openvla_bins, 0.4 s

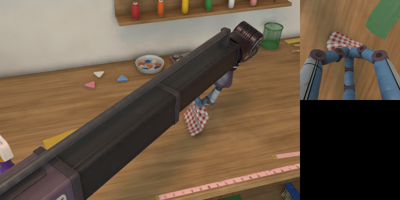R 159 5 1105, -44 72 53, -12 -63 76, 0, tips 0 -9 144, 6 3 142, -8 3 142. Camera 1580, 0 -80 -60

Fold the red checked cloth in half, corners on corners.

142 134 144 129 157 89 45 128 128 128 128 128 128 128 128 128
